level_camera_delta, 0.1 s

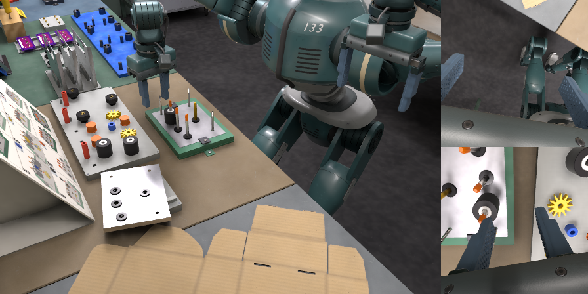R -160 543 934, 0 100 0, -74 0 -67, 47. L 269 373 669, 0 100 0, -70 0 71, 110. Base. Camera 657, 0 60 80, 100 0 0

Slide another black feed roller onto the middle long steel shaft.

R461510465500492500503 L500501500 B500500500
